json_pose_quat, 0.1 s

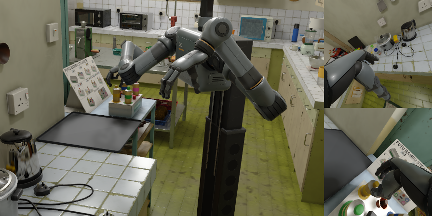R 301 -555 184, 6 0 -100, 94 -34 6, 41, tips 17 18 123, 26 75 124, 6 76 125, -13 40 66. L 382 472 457, 0 0 -100, -100 0 0, 96, tips 17 13 122, 29 -106 123, 6 -107 125, -18 -107 121. Base. Camera 879 1476 791, -38 -87 -33, -92 38 5
{"right": {"position": [0.301, -0.555, 0.184], "rotation": [0.017, 0.819, 0.573, 0.027], "gripper": 0.041, "thumb": [0.017, 0.018, 0.123], "index": [0.026, 0.075, 0.124], "middle": [0.006, 0.076, 0.125], "ring": [-0.013, 0.040, 0.066]}, "left": {"position": [0.382, 0.472, 0.457], "rotation": [0.000, 0.707, -0.707, 0.000], "gripper": 0.096, "thumb": [0.017, 0.013, 0.122], "index": [0.029, -0.106, 0.123], "middle": [0.006, -0.107, 0.125], "ring": [-0.018, -0.107, 0.121]}, "base": [0.000, 0.000, 0.000]}

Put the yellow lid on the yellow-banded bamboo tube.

{"right": {"position": [0.301, -0.554, 0.200], "gripper": 0.042, "index": [0.027, 0.075, 0.124], "middle": [0.006, 0.076, 0.124]}, "left": {"position": [0.381, 0.472, 0.457]}}
